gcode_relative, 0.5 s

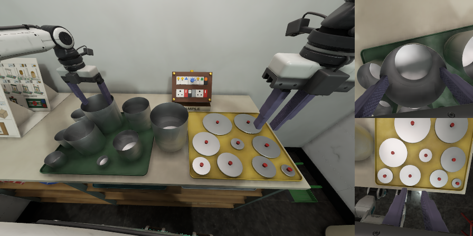R 380 -210 268, 0 0 -100, 0 -100 0, 32. L 551 424 156, 0 0 -100, 1 -100 0, 115. Base. Head 6 46. Camera 150 8 506, 69 7 -72, 10 -100 0

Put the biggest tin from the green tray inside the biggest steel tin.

T2 G91 G1 X0.6 Y0.0 Z50.4 A0.0 B0.0 C0.0 S116.2
